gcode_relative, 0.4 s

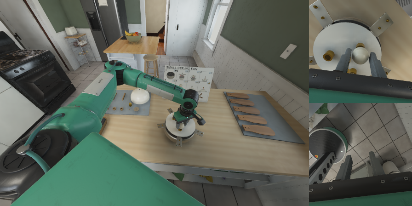R 241 -564 301, 0 0 -100, -2 -100 0, 38. L 494 71 154, 0 0 -100, -80 60 0, 41. Base. Head 30 45. Camera 124 38 678, 61 35 -71, 50 -87 0

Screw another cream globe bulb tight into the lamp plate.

T2 G91 G1 X0.2 Y-0.9 Z0.5 A-0.2 B-0.2 C26.4 S40.6
